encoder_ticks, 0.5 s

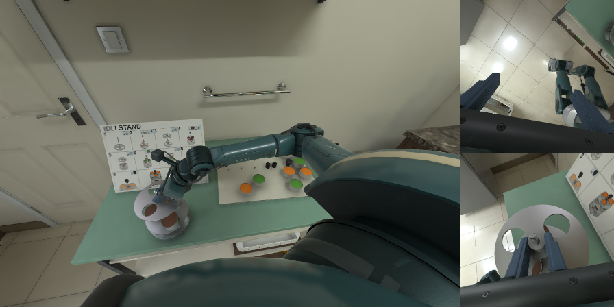R joints 64 43 -82 117 -127 47 22, 454 -19 179, 39 59 -71, 84 -55 0, 23. L joints 22 135 0 107 138 -100 12, 277 401 502, 0 0 -100, 0 -100 0, 110. Torso joints 421. Base. Head -34 41. Camera 99 -48 596, 62 -42 -66, -56 -83 0
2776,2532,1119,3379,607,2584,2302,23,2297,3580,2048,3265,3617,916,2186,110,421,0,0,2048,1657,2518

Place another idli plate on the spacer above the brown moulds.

2710,2519,1099,3327,552,2525,2277,0,2297,3580,2048,3265,3617,916,2186,110,421,0,0,2048,1658,2518
